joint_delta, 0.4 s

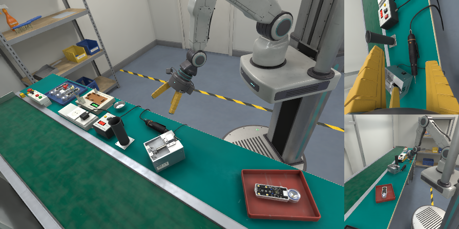R joints -9 45 125 -32 -124, 562 83 912, 67 11 -74, -51 -65 -56, 95. Torso joints 534. Camera 551 774 1452, -1 -75 -66, -98 15 -16

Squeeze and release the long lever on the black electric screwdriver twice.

R500492569373502499
